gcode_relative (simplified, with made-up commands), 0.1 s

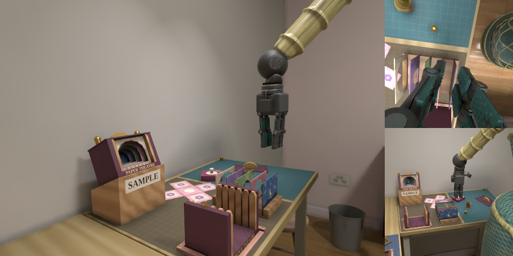R 640 -53 190, 0 -1 -100, -92 39 0, 22. Camera 578 709 317, 39 -91 -11, -92 -39 -3

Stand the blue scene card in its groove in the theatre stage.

G91 G1 X-2.2 Y15.0 Z-8.5 A0.0 B-0.1 C2.2 S22.4
